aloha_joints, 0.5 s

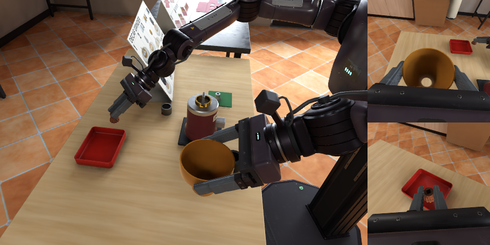R joints 93 27 -109 62 -24 -5 -72, 804 -129 130, 75 28 -60, 35 -94 0, 19. L joints 121 71 -108 118 -46 -14 -62, 604 229 284, 79 -24 -56, -29 -96 0, 94. Torso joints 661. Base. Camera 693 513 641, -12 -74 -67, -99 15 2
[2.119, 1.231, -1.892, 2.053, -0.804, -0.243, -1.086, 0.86, 1.624, 0.478, -1.907, 1.078, -0.419, -0.094, -1.264, 0.17, 0.661, 0.000, 0.000, 0.000]

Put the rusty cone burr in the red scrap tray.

[2.120, 1.233, -1.892, 2.056, -0.805, -0.243, -1.086, 0.80, 1.493, 0.284, -1.907, 0.742, -0.340, -0.077, -1.265, 0.00, 0.662, 0.000, 0.000, 0.000]
